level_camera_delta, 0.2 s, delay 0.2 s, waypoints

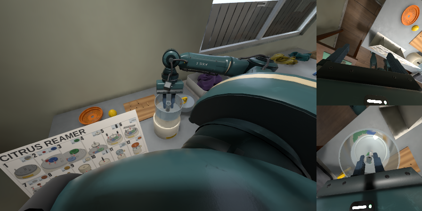R 48 375 338, 0 97 -26, -100 -1 -5, 24. L -552 130 65, 0 100 0, 74 0 67, 110. Base. Head -42 48. Camera 1383, 0 74 67, 100 0 0

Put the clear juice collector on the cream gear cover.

R500510500500499500476 L500500500 B499500500 E503498
